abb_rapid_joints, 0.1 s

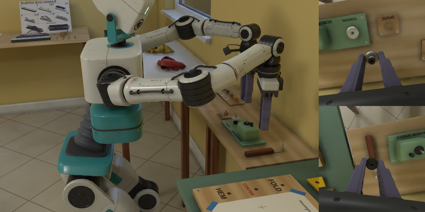R joints 106 43 -91 79 -81 102 -133, 526 -282 113, -1 0 -100, 18 98 0, 25. L joints 110 -2 -104 52 114 -91 59, 546 -8 97, 0 0 -100, -14 99 0, 31. Torso joints 218. Base. Camera 127 -1373 648, 5 92 -38, 100 -7 -3
T_ROB_R: MoveAbsJ [105.6,43.3,-90.9,78.8,-80.5,102.2,-133.0], vmax, fine, tool0;
T_ROB_R: g_MoveTo 25.0;
T_ROB_L: MoveAbsJ [109.6,-1.6,-104.1,51.6,114.1,-91.3,59.0], vmax, fine, tool0;
T_ROB_L: g_MoveTo 30.8;
Set_torso [218.0];
Set_base [0.0,0.0,0.0];

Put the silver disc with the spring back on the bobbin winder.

T_ROB_R: g_MoveTo 0.0;
T_ROB_L: MoveAbsJ [111.6,-3.1,-104.0,56.4,116.2,-90.2,64.8], vmax, fine, tool0;
T_ROB_L: g_MoveTo 22.9;
Set_base [-0.1,0.0,0.0];
